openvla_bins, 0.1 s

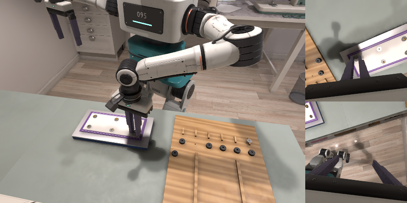R -401 -301 864, 0 74 67, -82 -38 42, 128. L -66 109 677, 0 74 67, -90 -28 32, 16. Base. Camera 587, 0 -74 -67

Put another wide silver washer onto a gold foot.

128 128 128 128 128 128 255 128 130 129 128 128 128 23 128 128 128
